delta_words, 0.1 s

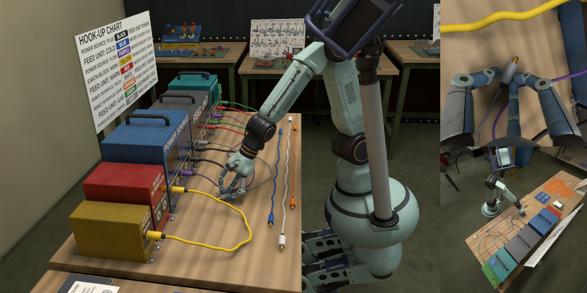R -12 700 1025, -48 87 -14, -47 -12 87, 19, tips 0 -34 146, 8 4 147, -8 5 146. Base. Camera 719, -2 46 89, 100 5 0

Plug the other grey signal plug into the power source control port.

R down 2 away 1 tipaway 0 open 1t500500501i498499500m502499500 B500500500
